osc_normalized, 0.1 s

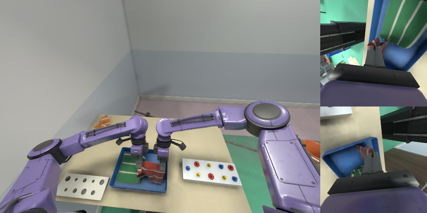R 304 2 955, -52 2 -85, -85 3 52, 4. L 308 118 957, -53 -2 -85, 85 -2 -53, 4. Base. Head 3 44. Camera 133 5 1536, 72 4 -70, 5 -100 0

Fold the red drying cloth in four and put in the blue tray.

[-0.048, 0.002, -0.018, 0.003, 0.016, 0.006, 0.89, -0.052, -0.001, -0.016, -0.008, 0.030, 0.005, 0.94, 0.000, 0.000, 0.000, 0.000, 0.000]
